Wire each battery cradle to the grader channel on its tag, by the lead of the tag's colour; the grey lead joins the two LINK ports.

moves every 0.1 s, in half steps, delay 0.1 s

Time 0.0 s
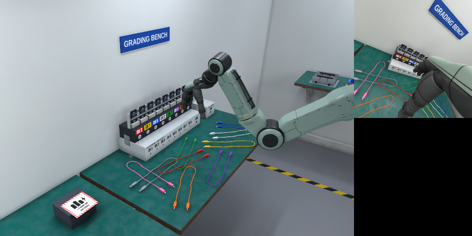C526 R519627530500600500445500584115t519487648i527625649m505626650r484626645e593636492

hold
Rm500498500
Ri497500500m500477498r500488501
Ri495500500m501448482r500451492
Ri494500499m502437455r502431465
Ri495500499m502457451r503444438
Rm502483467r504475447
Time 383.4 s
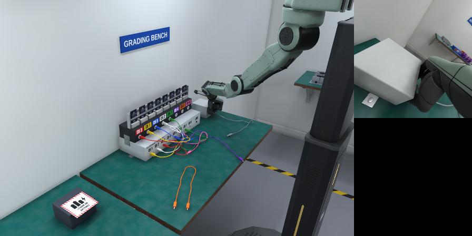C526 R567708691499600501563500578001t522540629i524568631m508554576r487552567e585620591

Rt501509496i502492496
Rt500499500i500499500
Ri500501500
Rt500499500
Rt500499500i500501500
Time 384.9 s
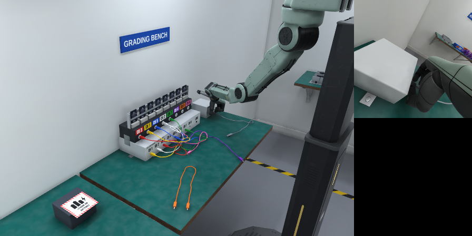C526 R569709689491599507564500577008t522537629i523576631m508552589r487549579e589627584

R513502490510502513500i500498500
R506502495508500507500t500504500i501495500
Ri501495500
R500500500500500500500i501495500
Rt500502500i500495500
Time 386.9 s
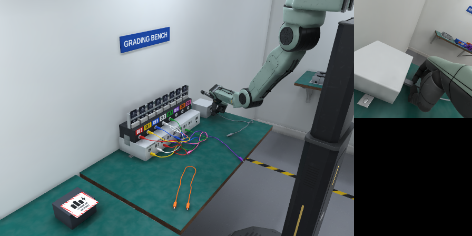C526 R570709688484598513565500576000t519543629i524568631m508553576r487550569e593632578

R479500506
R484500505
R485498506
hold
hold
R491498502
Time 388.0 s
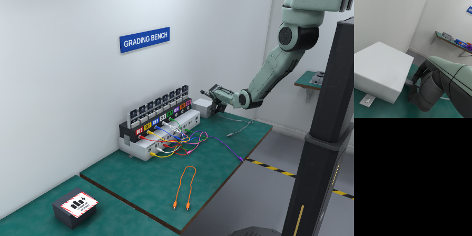C526 R569709688484598514565500576000t520543629i525569631m508554576r487551567e594633577

Rt500498500i500501500
Rt500496500i499502500
Rt501495500i499506499m500499504r500499504
Rt502497500m500499508r500498507
Ri500503499m500498509r500497508
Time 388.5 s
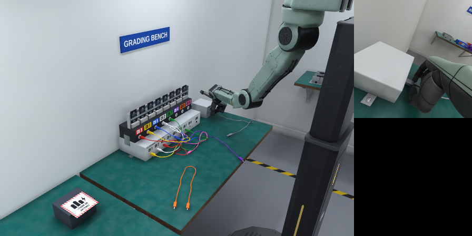C526 R569709688484598514564500576006t520538629i524574631m508553579r487550570e594633577

R502498499t502500500i500499500m500500507r500499507
R508490494i500499500m500500505r500500505
R516482488
R524474482502500503500m500500502
R527470480504500505500r500500501
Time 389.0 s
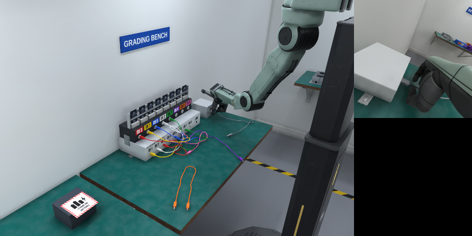C526 R571706687483598514564500576007t522537629i524575630m508552588r487549579e595635575

R526474481504500505500
R519478486504500505500
R510490493
R503498498
R500500500
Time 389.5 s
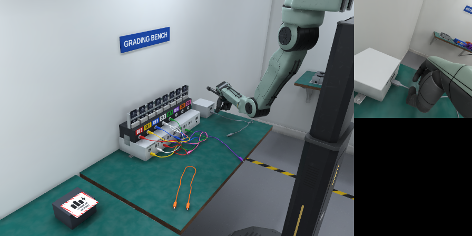C526 R576700683480596517564500576007t522538629i524575630m508552589r487549580e600640566

hold
R500498497t500498500i500502500
R504496485498494501500
R509494471494488505500t500498500
R512490459489480508500
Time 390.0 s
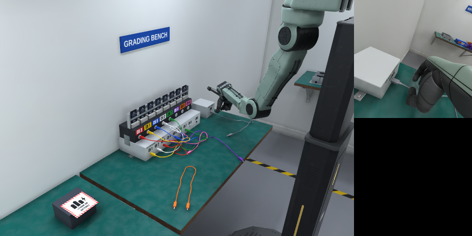C526 R576700680478597515562502578009t522536629i524577631m508552589r487549580e601640565

R515490449484472509500
R517488442482464509500
R518486437479456508500
R517486432479448506500
R517486430485444504500
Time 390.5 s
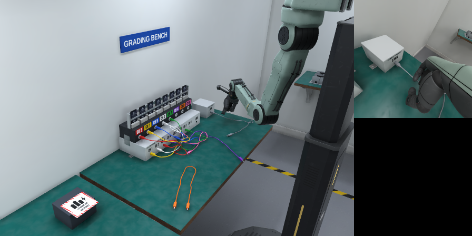C526 R580696664470595490533519593010t522535629i524577631m508552589r487549580e608644556

R518486427496442501500
R519490426504442499500
R518496427513446498500
R516502431518450501500
R515510439518458504500
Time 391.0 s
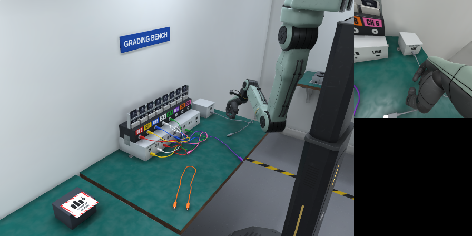C526 R586694643481596481481516597010t522535629i524577631m508552589r487549580e613648543

R513516450519466506500
R510524463515476506500
R507528472511482504500
R504528485507486502500
R501524494505492504500
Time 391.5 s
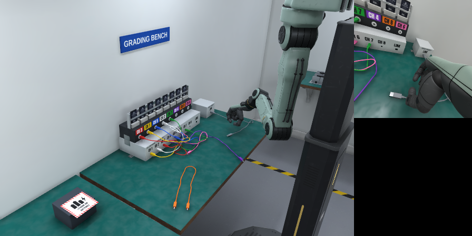C526 R588700632480598490455500590010t522535629i524577631m508552589r487549580e615649528

R502514499
hold
hold
hold
R489500518500498500500
R479500538
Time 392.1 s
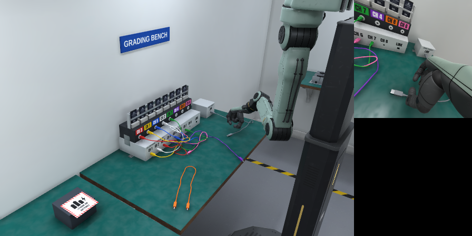C526 R589702632479597491453498589010t522535629i524577631m508552589r487549580e615649527

R474500549
R474500552
R475500544
R481500532
R492498516
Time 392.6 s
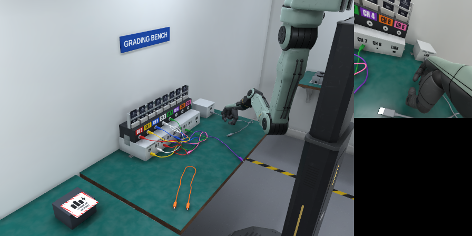C526 R582702644479597491453498588010t522535629i524577631m508552589r487549580e614648539

R498498504
hold
hold
R504506482500498500500
R507514462498492501500
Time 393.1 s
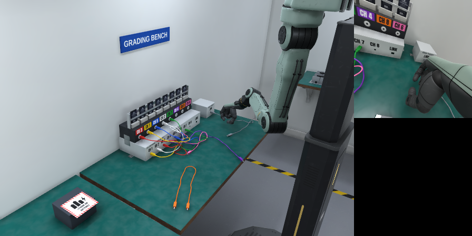C526 R581702646479597491453498588010t522535629i524577631m508552589r487549580e614648541

R511520444498486504500
R511524434498480504500
R511526434498480504500
R510526443495482504500
R507530460497488502500
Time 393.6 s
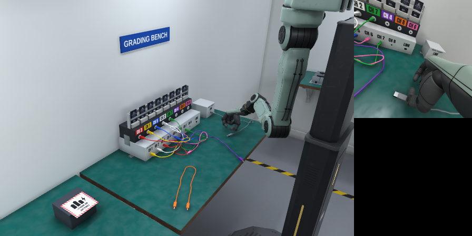C526 R583708631478597487441497581010t522535629i524577631m508552589r487549580e615649531

R504532475498494501500
R503530488
R502522496t500502500i500498500
Rt500505500i500495500
R500508500t500504501
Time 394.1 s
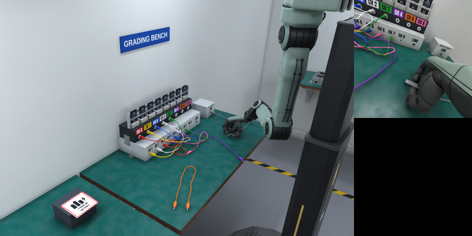C526 R585715625478596484436498577009t522536628i524577631m508552589r487549580e615649529

Ri501495500
R497508502i501495500
Ri500495500
Rt499503501i500495500
Rt499500500i500499499
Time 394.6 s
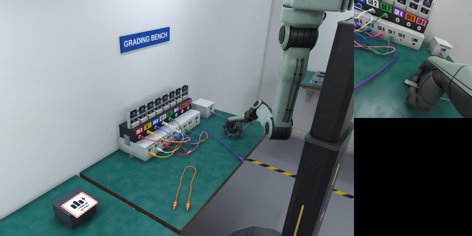C526 R585715625478596484436498577003t523538628i524569631m508552589r487549580e615649529

Rt500504498i501496497m500500498r500500498
Rt500508497i501493496m500500496r500500496
Rt500509497i501492496
Rt500510497i502491496m500500496r500500497
Rm500500496r500500497
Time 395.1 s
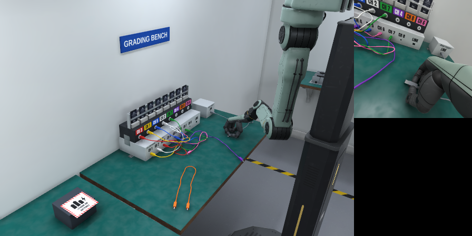C526 R585715625478596484436498577002t523539627i525567630m508552586r487549576e615649529

Rm500500496r500500497
Rm500500496r500501497
R496502501m500500496r500501497
R496486501
R492468503497504500500i501491495m500501497r500501497
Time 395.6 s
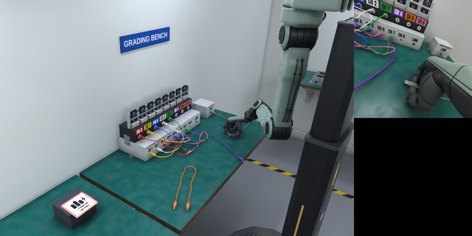C526 R585715625478596484436498577001t523539627i525567630m508552579r487550571e615649529

R484460509494514495500t501506498i501493496r500501497
R476464515490524493500t501505499i501494497m500501498
R466472521486532491500t501506498i501493496m500501499r500501499
R459480525483538490500t501508498i501492496
R457488527482542493500t501509497i501491495
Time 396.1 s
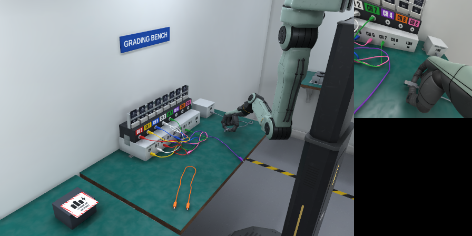C526 R579706628480596480451508587002t523539628i525567631m508554576r487551568e615649529

R457492527484544495500t501510496
R459494525486548495500i502490494
R458496524490550497500
R458498524496550501500
R458500524500550500500
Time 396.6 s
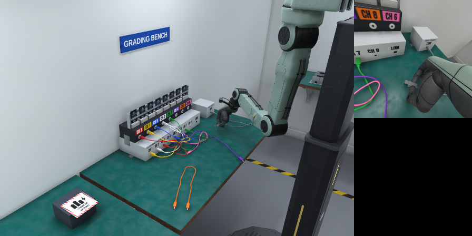C526 R568704635475594476493523597002t522540628i525567631m508554575r487551568e612649536

R458500524506550498500
R458500524510548497500
R458502521515544496500
R458504521518542494500
R463506520517538492500
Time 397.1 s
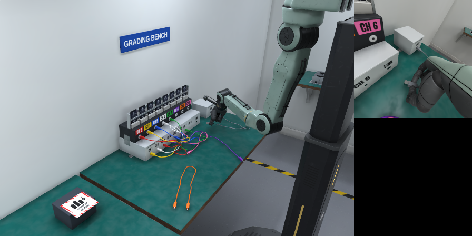C526 R556704642470595495537516591002t522540628i525567631m508554575r487551568e607648540

R466508521514532492500
R467512519511528492500
R470514517510524493500
R478514514508518494500
R483512510506512495500t502508497i501492495
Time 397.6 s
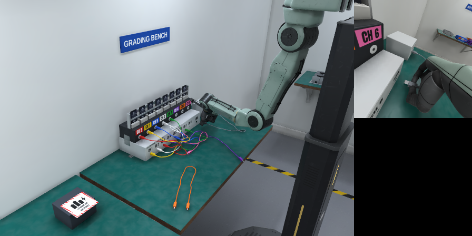C526 R546707649479596516564501577002t522540628i525567631m508554575r487551568e597645547

R491508504t501505499i500495497
R498502501500502500500t501503499
R502500499
hold
Ri501496497
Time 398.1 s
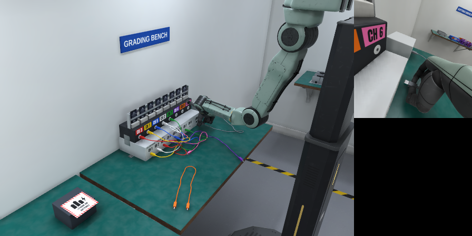C526 R544709650482596520568498573002t523539628i524567631m508554575r487551568e594644550

R495500504
R488500507
R488498507
R492500506
R494500505
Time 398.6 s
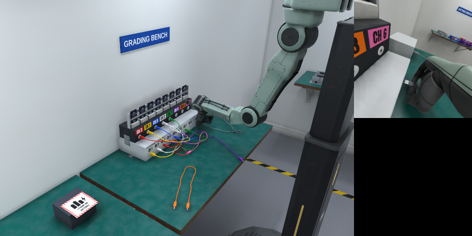C526 R542709651482596520568498573003t523539628i525568631m508554575r487551568e592643551

R495498504
R495500504
R495500504
hold
hold
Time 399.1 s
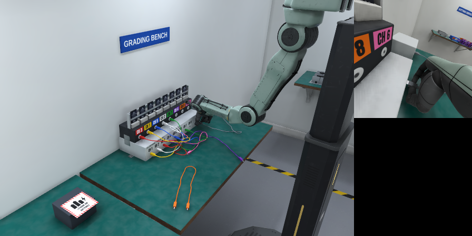C526 R541709652482596520568498573003t523539628i525568631m508554575r487551568e591643553

Rt501505498i501495497
Rt501506498i501494497
Rt502510496i502491495m500500501
R497500502498500501500t503518492i504483490m500500502r500500501
R495500504495500504500t504526485i505475483
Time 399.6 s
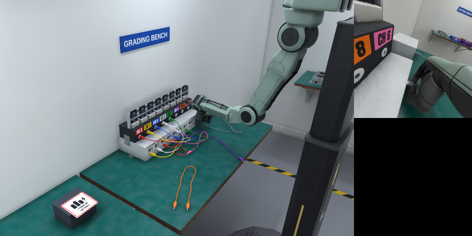C526 R541709652482596520568498573002t523539628i525568631m508554576r487551568e591643553

R496500505492500506500t505528483i507473480
R495500506490500507500t505530482i507472479m500500499
R492500506492500506500r500500499
R490500507t505530481
R490500507503500498500
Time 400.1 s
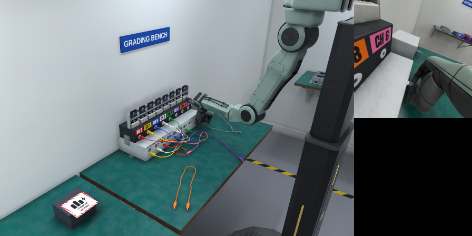C526 R541709652477596514568505573002t522540629i524567631m508554576r487551568e591642554

R489500506511500492500
R491500504514500489500
R494498502514500489500
R494498502513500490500
R495498504508500494500
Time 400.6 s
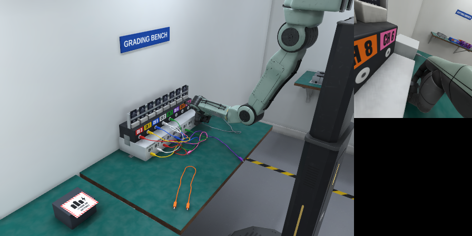C526 R540709653484596523568494573000t521542627i524568631m508554576r487551568e589642553

R496500505498500501500
R496500505492500506500t507528483
R496500505490500507500
R496500505492500506500
hold
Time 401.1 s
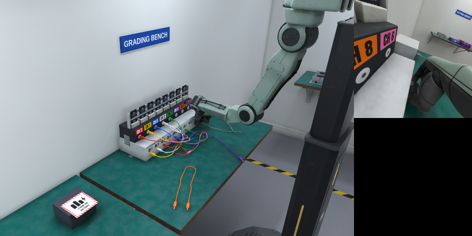C526 R540709653483596521568496573000t520542628i524567632m508554576r487551568e589642554

R495498504
hold
hold
R498500501
R500500500t506522488i505477484
R502500499t502508497i502491496
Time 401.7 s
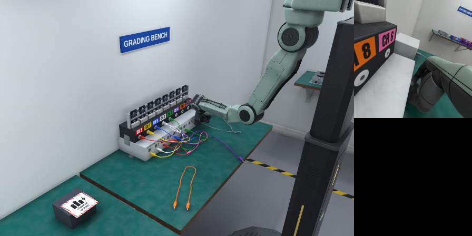C526 R539709653481596519568498573000t520542628i524567632m508554576r487551568e589642554

Rt500499500i500499500
R500500500i499500500
Rt500500499i500501499
Rt500500499i500501499
Rt500498499i500503499
Rt501494500i499508499m500499504r500499503
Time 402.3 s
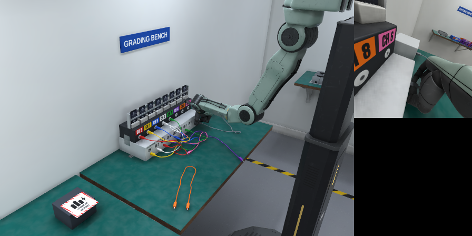C526 R540709653482596519568498573004t520539628i524570632m508554576r487551568e589642554

Rt502494501m500499508r500497507
Rt502498501i500504499m500498509r500497508
R502500499t501502501i500500499m500500507r500499507
R510500493500496500500t500503500i500499500m500500505r500500505
R518500487500492500500
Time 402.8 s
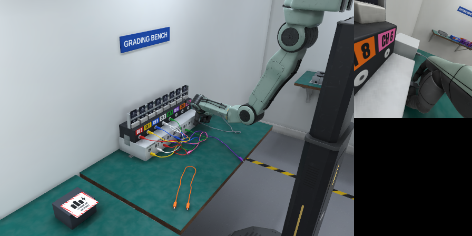C526 R540709653482596519568498573010t522535629i524577630m508552587r487548577e590642554

R519500486500492500500
R516500488500494500500i500499500m500500501r500500501
R508500494t500503500i500495500
Rt500503500
R500500500t500503500i500495500
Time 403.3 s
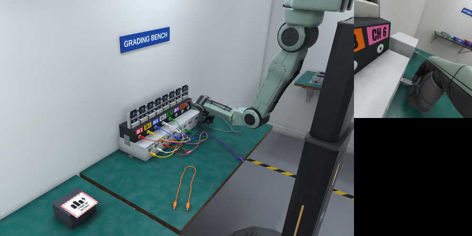C526 R544709650481596518564498577006t522538628i524573631m508552589r487548580e595644549

Rt500503500i500495500
Ri500495500
Rt500503500i500495500
Rt500504500i500495500
Rt500499500i500499499
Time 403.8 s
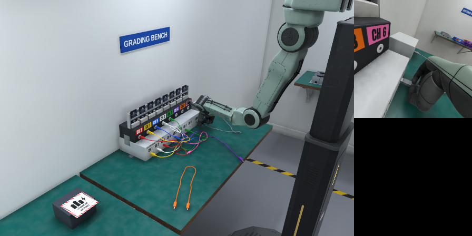C526 R544709650481596518564498577000t522541629i524567631m508552589r487548580e595644549

Rt502510494i503489493m500500498r500500498
Rt504521487i505480485m500500496r500500496
Rt505529481i506473479
Rm500500496r500500496
R494500505t504528483i506475482m500500496r500500497
